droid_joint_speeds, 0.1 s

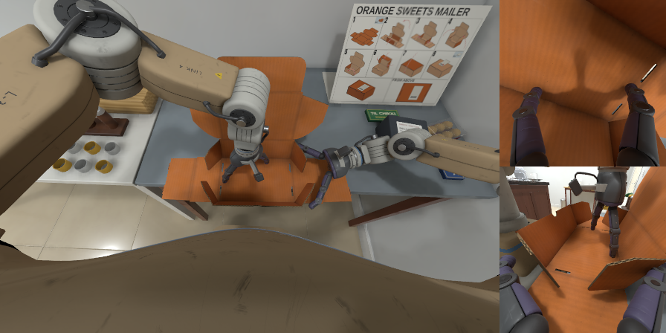R joints 56 47 -91 83 -32 52 115, 310 -125 852, -23 94 -24, 97 25 3, 126, tips 0 -101 126, 0 109 123. L joints 93 -11 -114 87 -68 0 127, 332 22 815, 5 3 -100, -48 88 0, 126, tips 0 76 146, 0 -74 147. Torso joints 489. Base. Head 3 63. Camera 84 -1 1338, 45 2 -89, 4 -100 0

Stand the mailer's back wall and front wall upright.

[-0.45, 0.18, 0.26, 0.38, 0.47, -0.52, -0.22, 0.00, 0.000, 0.000, 0.000, 0.000, 0.019, -0.018, 0.00, 0.00, 0.00, 0.01, 0.00, 0.00, 0.00, 0.06, 0.000, 0.000, 0.000, 0.000, 0.000, 0.000, 0.000, 0.000, 0.000, 0.00, 0.00, 0.00]
